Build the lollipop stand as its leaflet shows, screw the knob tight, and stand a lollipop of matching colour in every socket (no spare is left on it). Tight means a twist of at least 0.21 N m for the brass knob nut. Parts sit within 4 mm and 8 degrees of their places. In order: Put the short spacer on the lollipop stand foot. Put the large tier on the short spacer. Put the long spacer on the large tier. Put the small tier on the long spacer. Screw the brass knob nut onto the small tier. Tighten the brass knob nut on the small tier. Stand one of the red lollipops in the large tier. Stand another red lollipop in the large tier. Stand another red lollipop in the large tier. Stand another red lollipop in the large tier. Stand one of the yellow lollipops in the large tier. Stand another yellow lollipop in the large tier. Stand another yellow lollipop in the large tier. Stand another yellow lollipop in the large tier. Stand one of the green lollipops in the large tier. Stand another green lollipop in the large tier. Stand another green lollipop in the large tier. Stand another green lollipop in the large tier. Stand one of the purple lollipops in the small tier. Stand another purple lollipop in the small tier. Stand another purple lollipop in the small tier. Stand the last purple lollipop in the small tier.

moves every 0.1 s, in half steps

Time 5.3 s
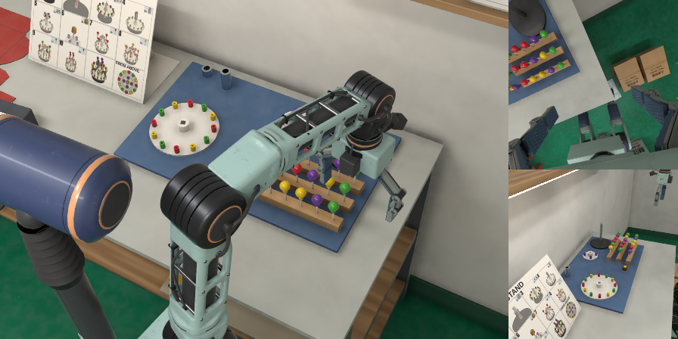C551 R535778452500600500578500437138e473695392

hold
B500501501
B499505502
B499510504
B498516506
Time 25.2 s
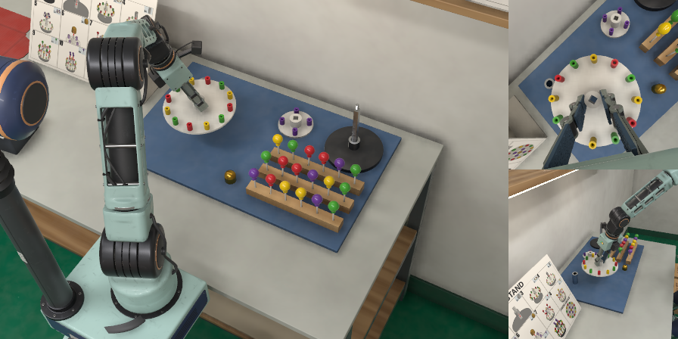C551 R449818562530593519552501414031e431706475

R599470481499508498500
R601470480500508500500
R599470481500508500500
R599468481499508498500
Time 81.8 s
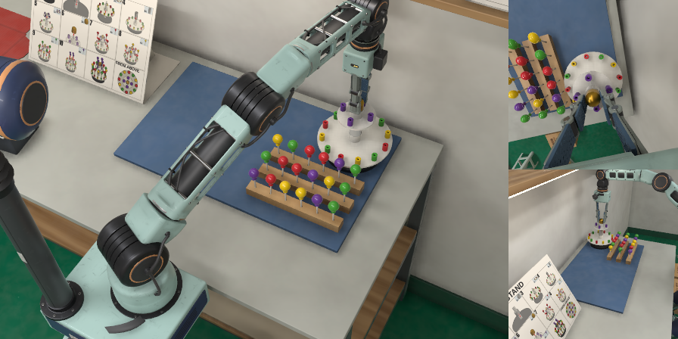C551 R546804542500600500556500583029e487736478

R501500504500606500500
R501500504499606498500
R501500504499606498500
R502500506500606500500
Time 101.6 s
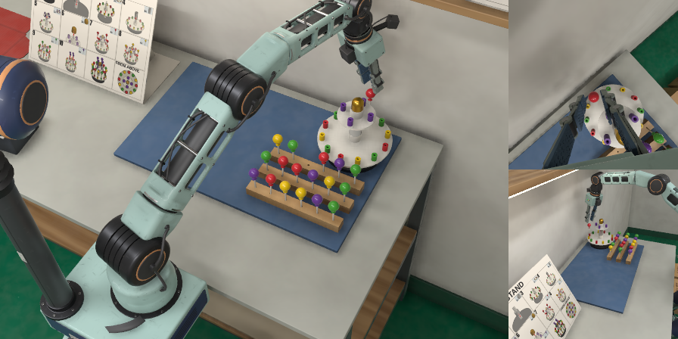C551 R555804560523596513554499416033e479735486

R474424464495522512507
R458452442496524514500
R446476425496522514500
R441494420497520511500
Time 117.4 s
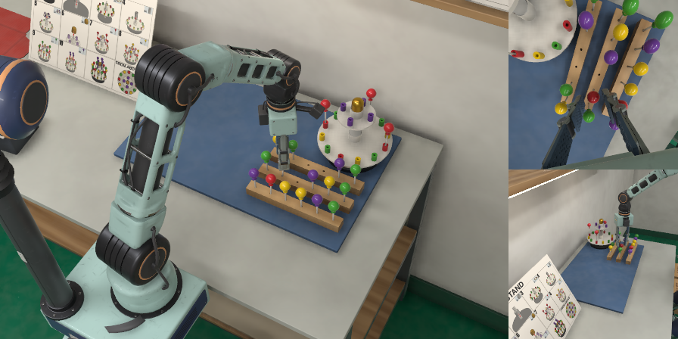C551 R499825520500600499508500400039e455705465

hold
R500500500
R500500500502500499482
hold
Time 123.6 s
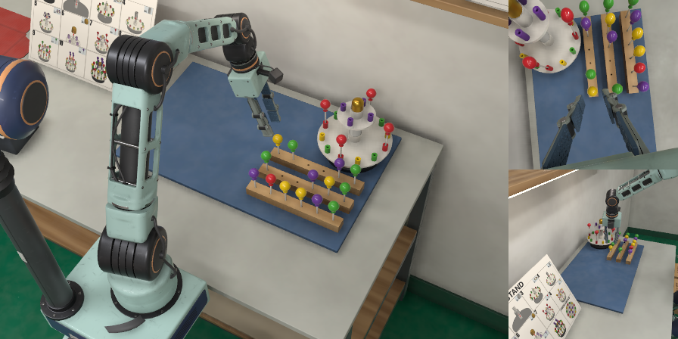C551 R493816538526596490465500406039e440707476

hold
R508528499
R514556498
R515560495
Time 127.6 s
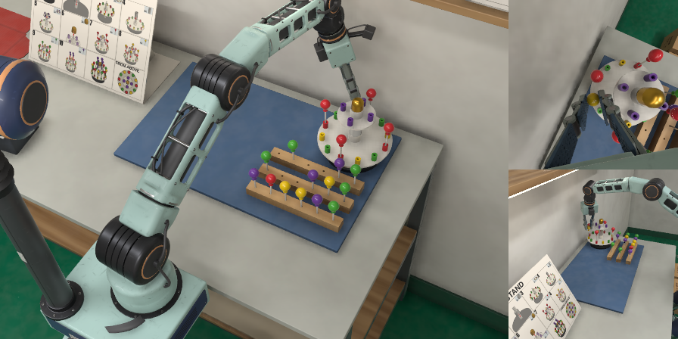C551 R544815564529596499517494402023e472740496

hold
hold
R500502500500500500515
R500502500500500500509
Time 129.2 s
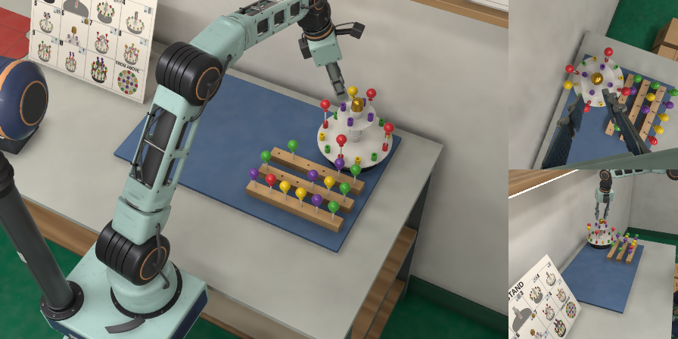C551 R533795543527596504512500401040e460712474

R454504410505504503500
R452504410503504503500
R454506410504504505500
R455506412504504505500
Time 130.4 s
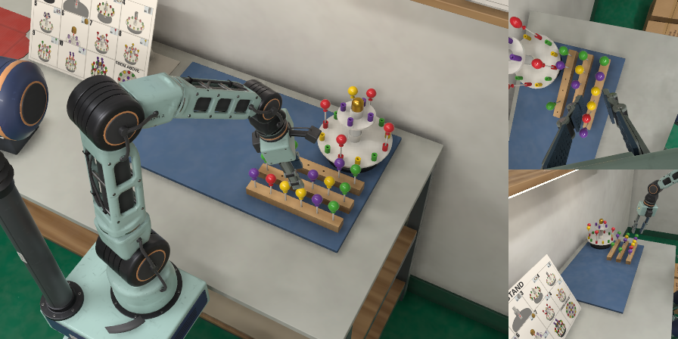C551 R506811493524596513503513401040e434695437

R499538498
R499516498
hold
hold
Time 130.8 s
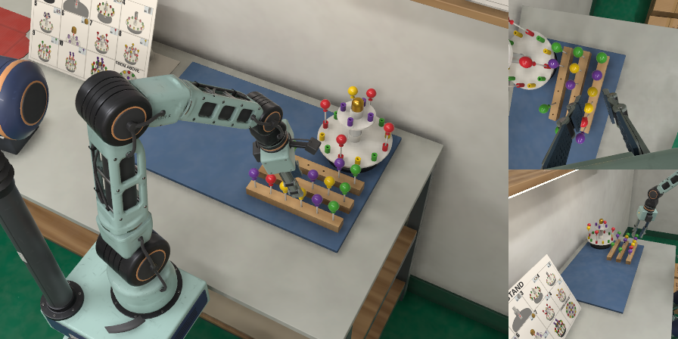C551 R506816493524596514501514401040e436695439

hold
R504526507
R509552514
R511558513
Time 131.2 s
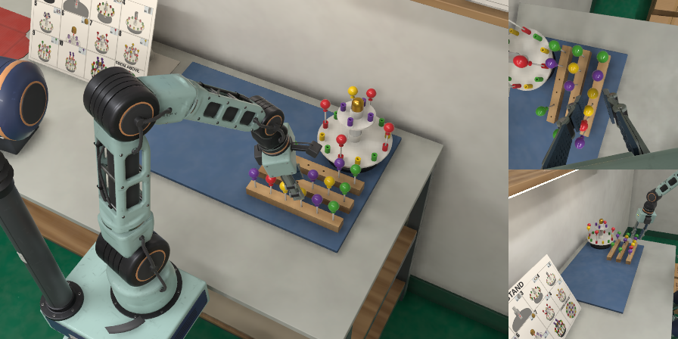C551 R507821494524596514501514401040e440696443

R509546508
R505524503
hold
hold
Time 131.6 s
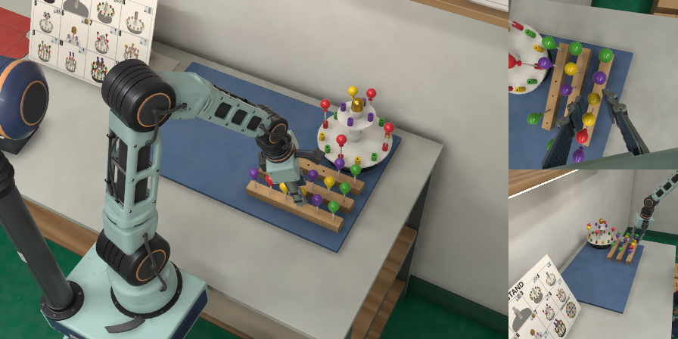C551 R508827495524596514501514401040e444697448

R499500498500500500481
hold
R500500500
hold
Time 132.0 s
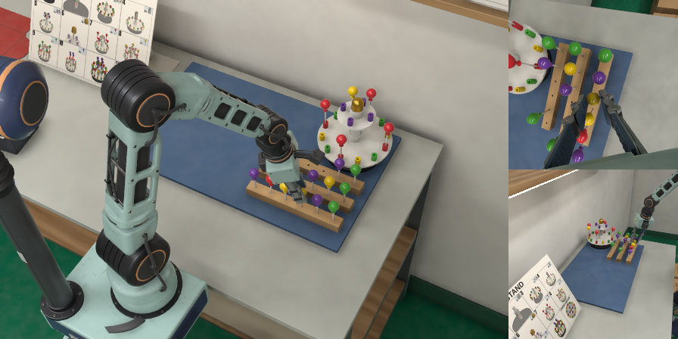C551 R508827495524596514501514401025e444697448

hold
hold
R500496500500500500495
R500468500
R501438502500498500500
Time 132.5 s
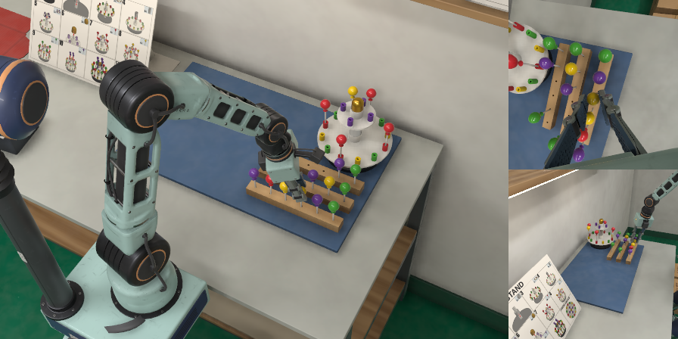C551 R508827495524596514501514401024e443697446

R508414506500488500500
R521408512500478500500
R541420524500474500500
R563438539500474500500
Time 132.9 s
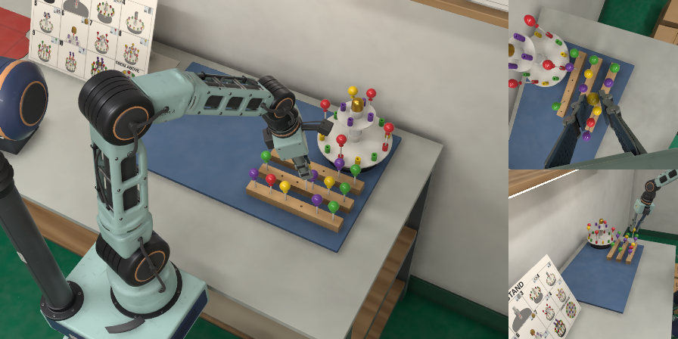C551 R511808497522596517513514402024e438695440

R578462546498474501500
R587480550500476500500
R589490549502478499500
R592494550501478497500
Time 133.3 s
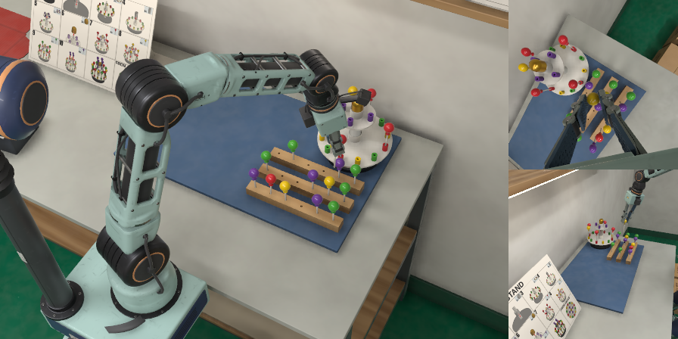C551 R531800508517596520533514406024e451700450

R591496548501478497500
R590500545501478497500
R593504541501478497500
R593508540502478499500
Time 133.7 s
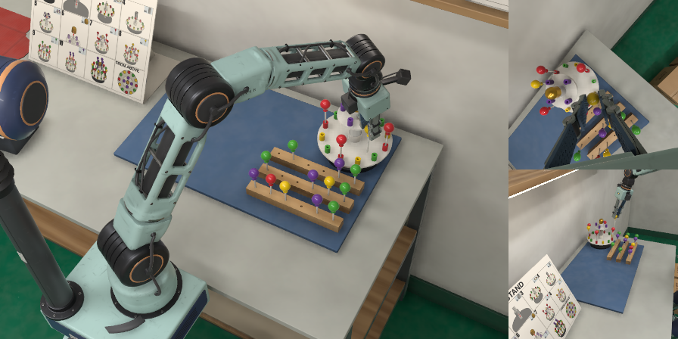C551 R551800518514596523548513413024e469710460

R593508541502476499500
R587508548503476497500
R557506566503472497500
R520502582501470497500
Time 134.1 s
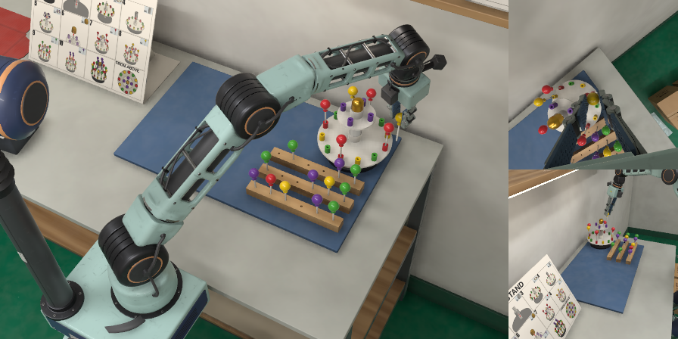C551 R569801529508596526564514425024e487727467

R487512578501472497500
R471528560501478497500
R480536530502486499500
R492538509
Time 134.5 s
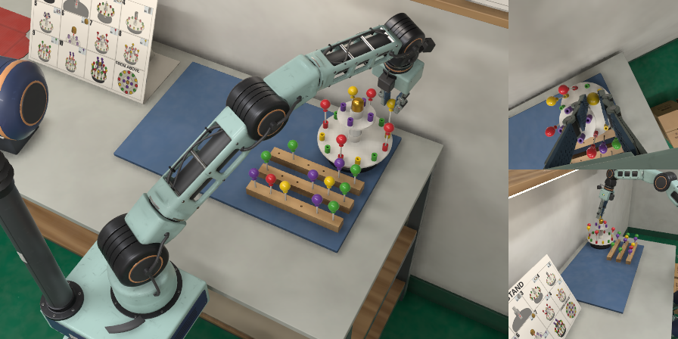C551 R565806542505596527576514437024e490735473

R500526500
hold
hold
hold
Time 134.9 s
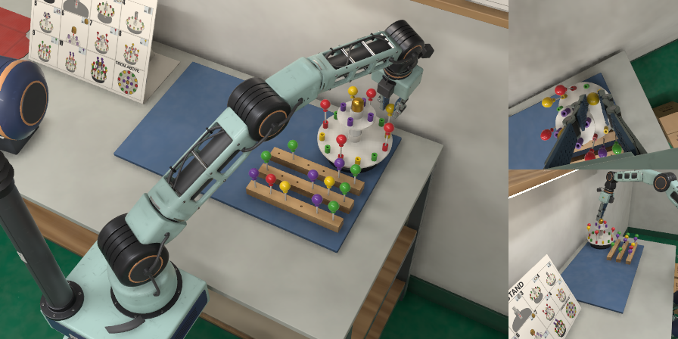C551 R565809542505596527576514437024e490735473

R504512499
R506522500
R507530502497500503500
R503526503495500504500
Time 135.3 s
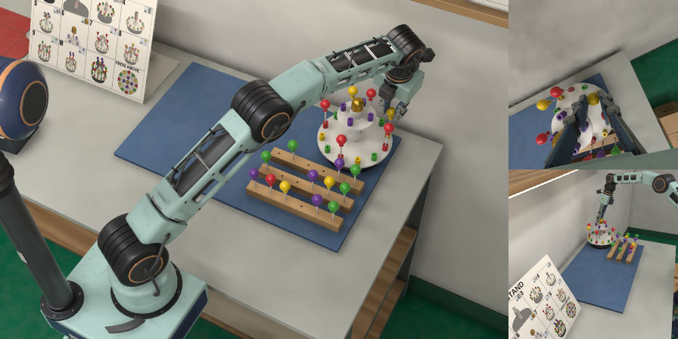C551 R566813542503596526576514437024e492738474

R503516503
hold
hold
R500500500
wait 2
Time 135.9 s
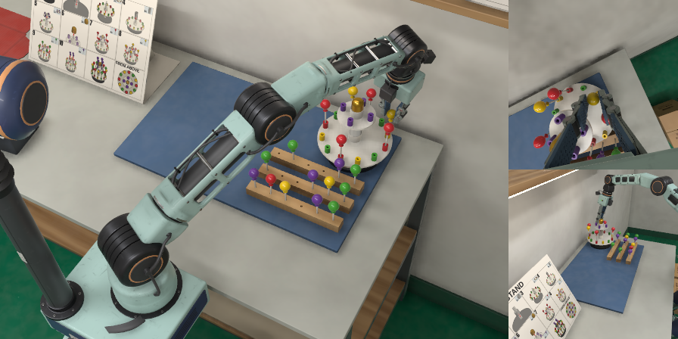C551 R566815542503597525576514437024e493741475

hold
R500500500500500500514
R500500500500500500508
hold
hold
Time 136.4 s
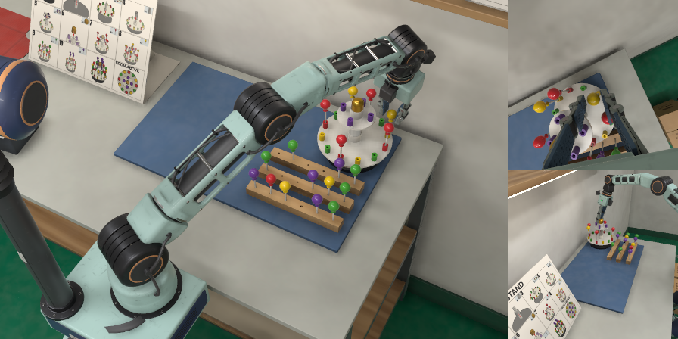C551 R566815542503597525576514437032e493740475

hold
R502478499
R503452495500500500507
R493438485497512503500
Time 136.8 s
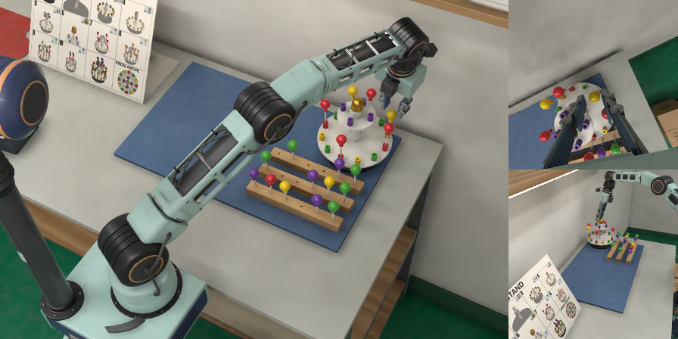C551 R567808541503597525575514436036e492740475

R479444475493526504500
R460464460491530505500
R439490442489530506500
R432508433489530506500
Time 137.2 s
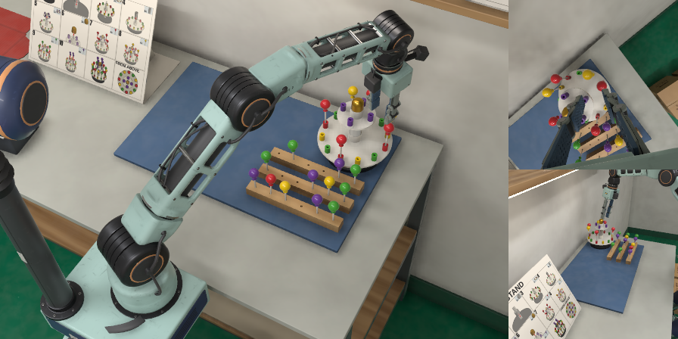C551 R556803531504598517558512420039e483726471

R429510430489532506500
R427510431489532506500
R430510432489530506500
R429512430490530507500
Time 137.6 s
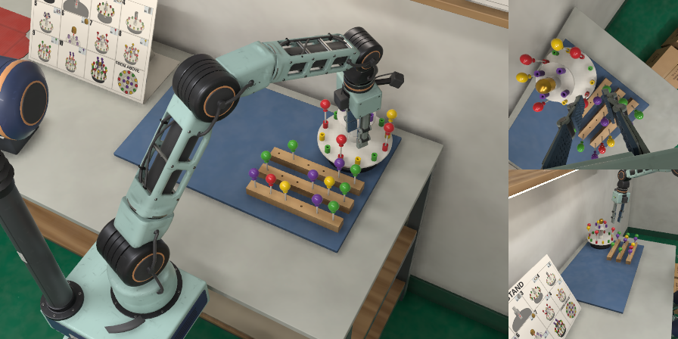C551 R542805518504599511540508409039e469712465

R432512432490530507500
R438520438489530506500
R446530450489530506500
R464538467491524505500
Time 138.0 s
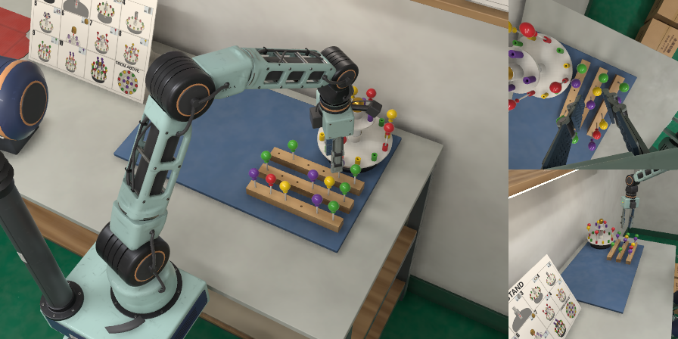C551 R527811504502600503515502401039e459705460

R485538486493518504500
R496528495495510504500
hold
hold
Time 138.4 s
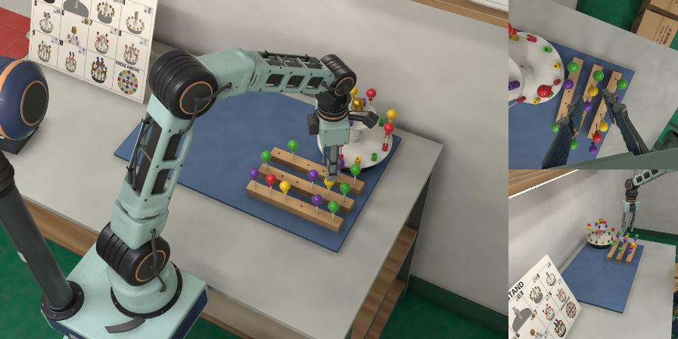C551 R526815503500600500508500400039e460706462

R498526501
R499554503
R499558503
R500546500
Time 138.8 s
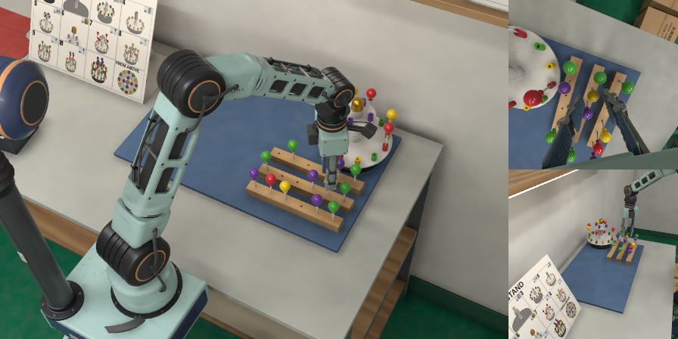C551 R526824503500600500509500400039e463708464

R500524500
hold
R500500500
R500500500500500500481
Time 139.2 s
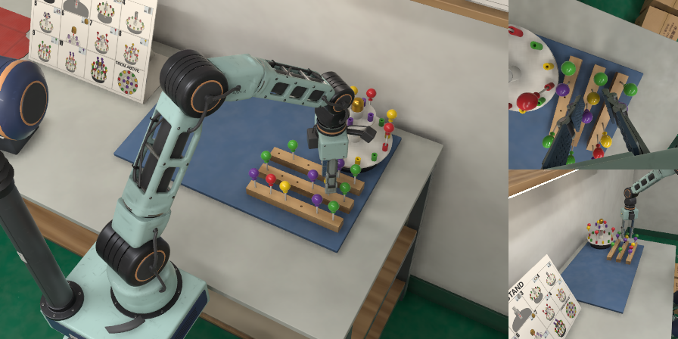C551 R526827503500600500509500400039e464709465

hold
hold
hold
R500494500
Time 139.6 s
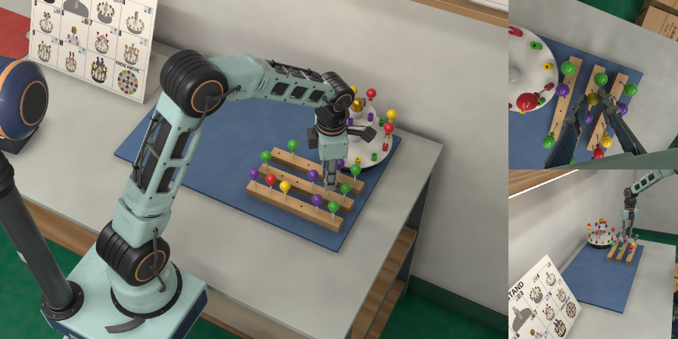C551 R526827503500600500509500400024e464709465

R500470500
R501444502500498500496
R499428517500488500500
R498424539500478500500
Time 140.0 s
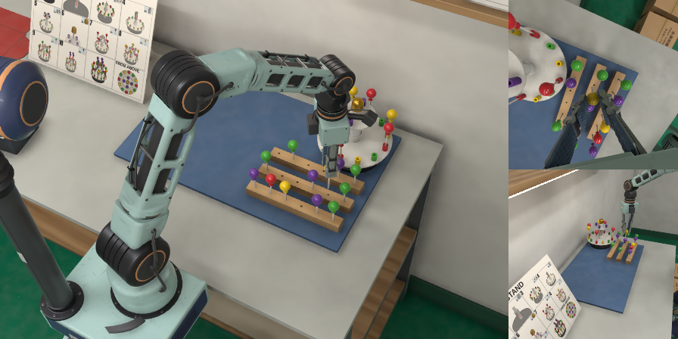C551 R526817504500600500512500401024e461707463

R497438564500474500500
R495458583500472500500
R496468592500474500500
R495470590500474500500
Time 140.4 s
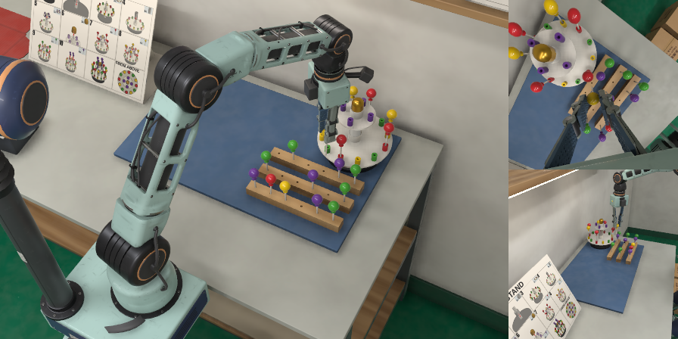C551 R525804524500600500534500406024e461709468

R493468590500474500500
R495474588502474499500
R496502573502474499500
R499530549500474500500
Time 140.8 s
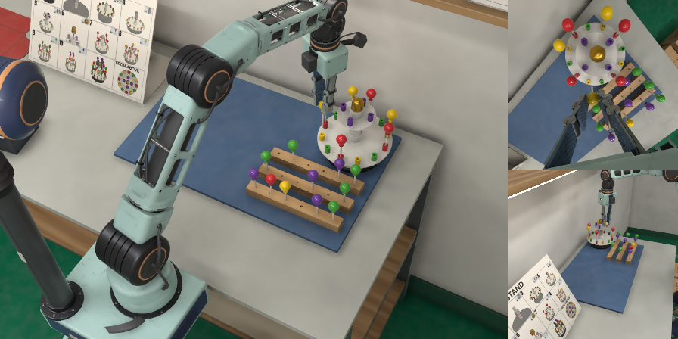C551 R524802540500600499553499415024e465717477

R500544525501484502500
R501540508502494499500
R500522500502498499500
hold
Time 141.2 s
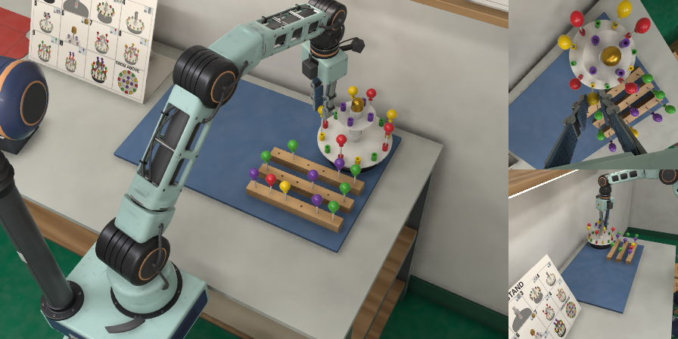C551 R524809543500600500557500418024e467720480

R500500500
hold
R500502500
R502510499499500498500
R502518499499500496500
R500522500498500494500
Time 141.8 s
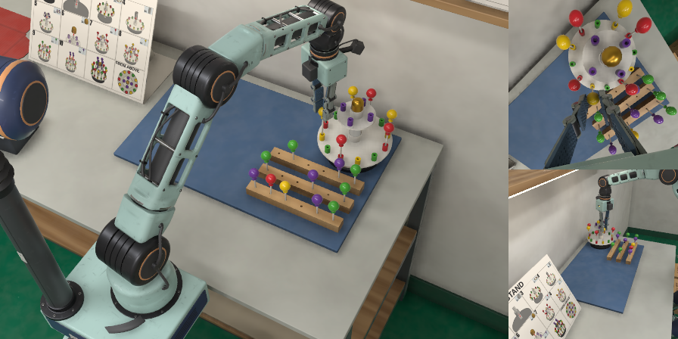C551 R525811543501600499557499418024e467720480

R496520499498500494500
R494520500498500492500
R494518500498500492500
R496512501498500494500
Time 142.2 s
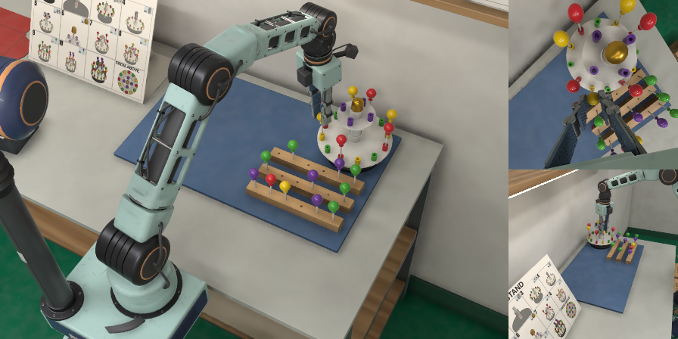C551 R524815543506600498557495418024e465719481

hold
hold
R500500500
hold
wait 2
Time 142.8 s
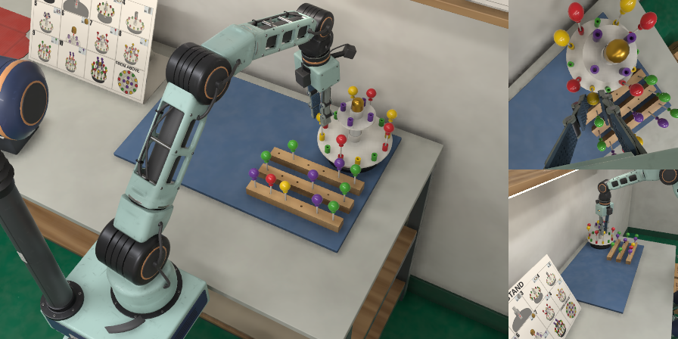C551 R523815543507600498557494418024e464719481

R500502500500500500514
R500502500500500500509
hold
hold
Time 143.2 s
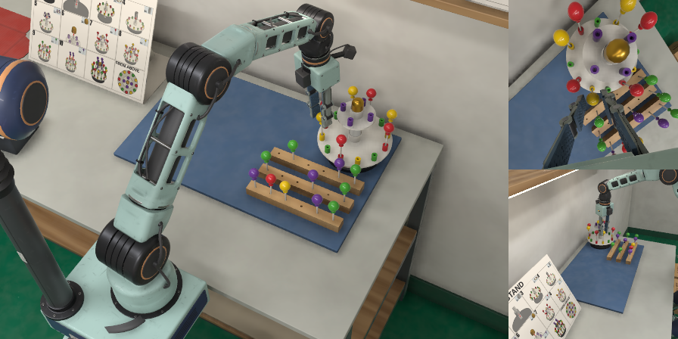C551 R523816543507600498557494418033e464719481

R500496500
R501476502500502500500
R500448500500504500506
R491440484501514502500
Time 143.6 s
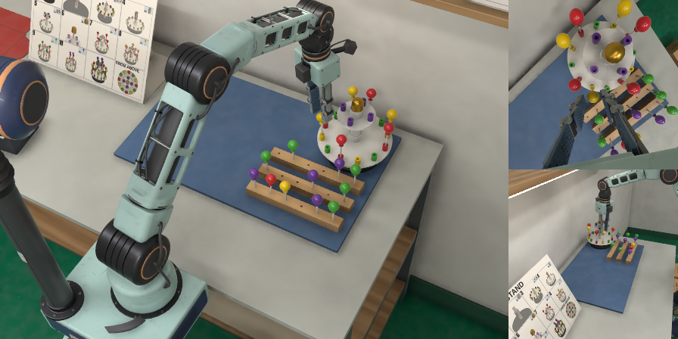C551 R523810543507600498556494417036e463718481

R480446462501526504500
R470470438503532503500
R460496421503534503500
R455508412501534504500
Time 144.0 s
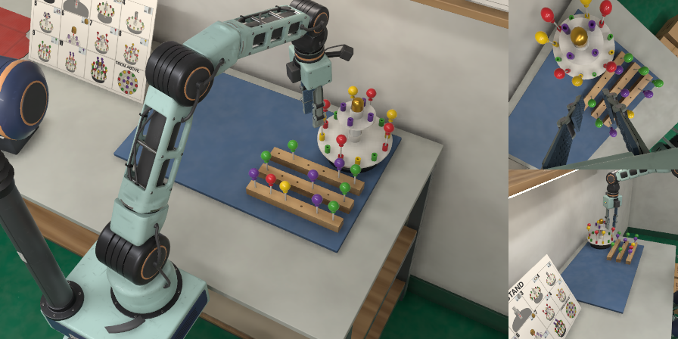C551 R517803530505600499536497407039e456709471

R454512410501532504500
R455512412501532504500
R455512412501532504500
R458518421499530504500
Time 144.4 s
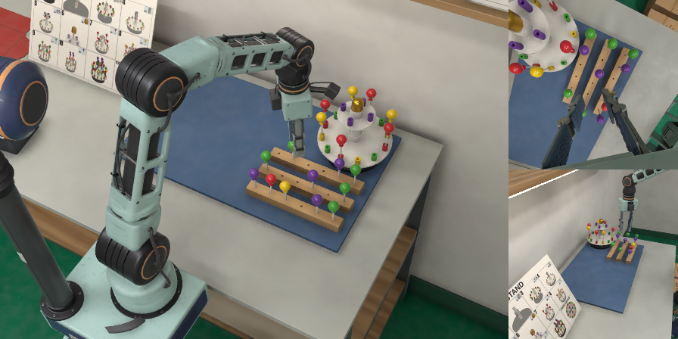C551 R506806511502600500512500401039e447700457

R464528428499530504500
R476536453501526502500
R491540478501520502500
R496530493499512503500
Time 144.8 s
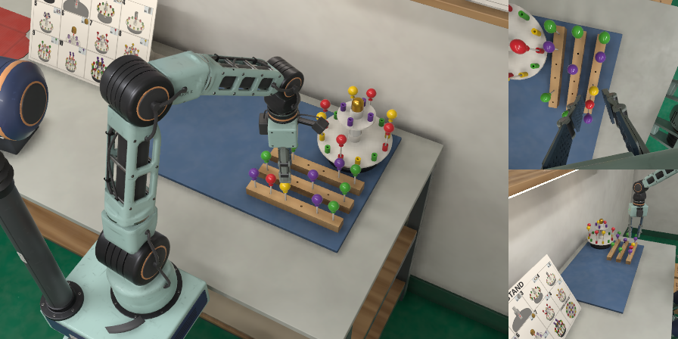C551 R501813500500600501493501400039e444698452

hold
hold
hold
R499528504
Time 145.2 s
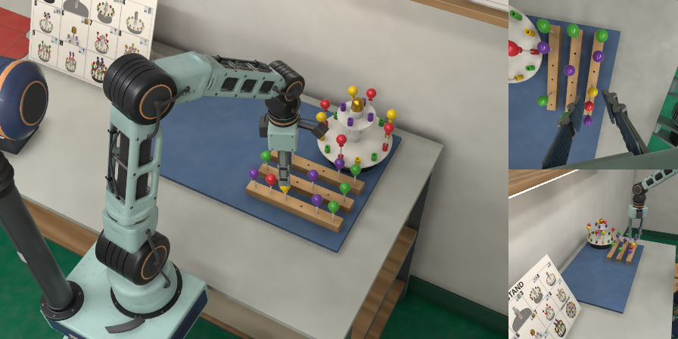C551 R501815500500600500491500400039e444698452

R496554506
R496560506
R498546501
R499524498
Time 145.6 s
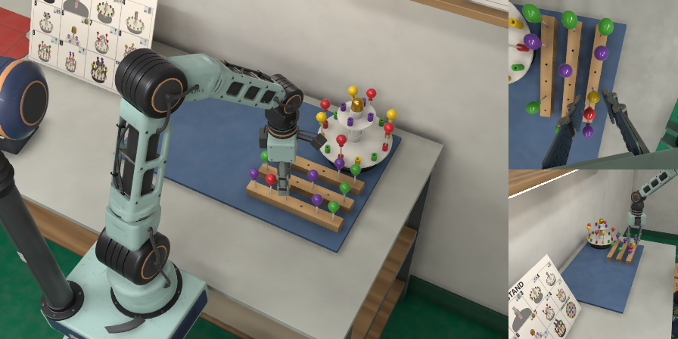C551 R500826501499600500491500400039e448701458

R500508500
hold
R500500500500500500482
hold
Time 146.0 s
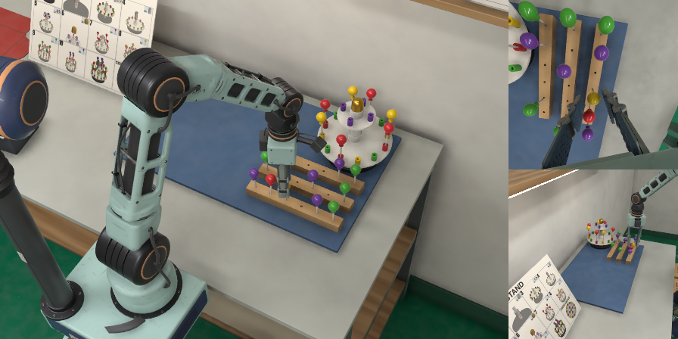C551 R500827501500600500491500400039e449701459

hold
hold
hold
hold
R500494500500500500496
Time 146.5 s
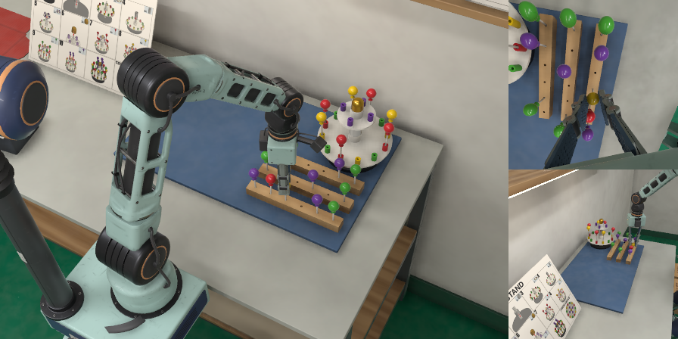C551 R500827501500600500491500400024e449701458

R500466500
R500434500
R502412499500498500500
R509406501
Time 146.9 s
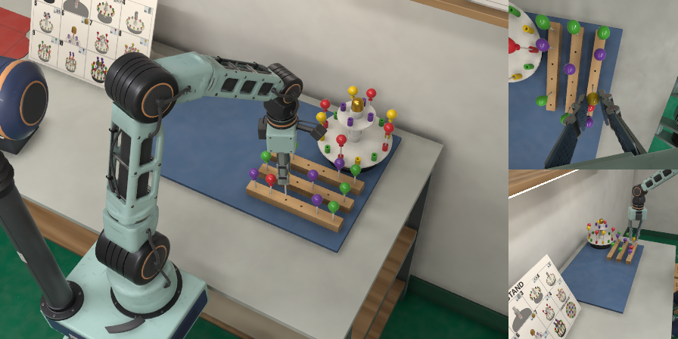C551 R500817501500600500491500400024e444698452

R539422504500496500500
R572446508498496501500
R595472514499496503500
R602488522500496500500
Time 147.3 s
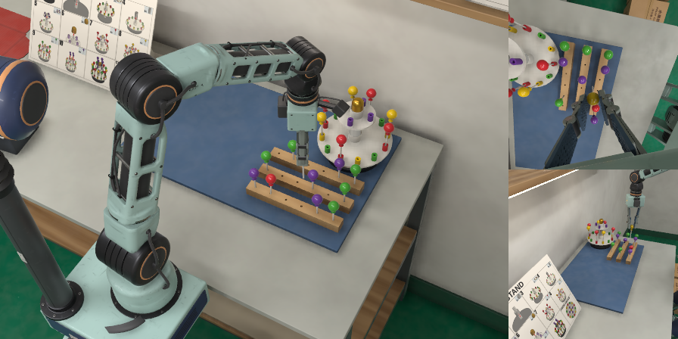C551 R513802502499600500494500400024e448700455

R601492535499496498500
R597492547501496497500
R588492558501496497500
R580496565501496497500
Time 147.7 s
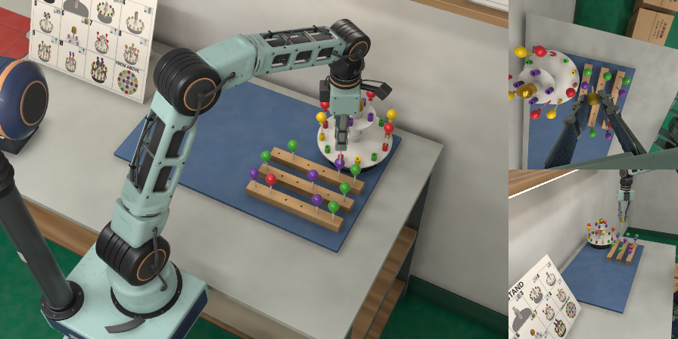C551 R535799512499600500497500400024e463710467

R562518562501496497500
R548540550501496497500
R526548527
R507546510
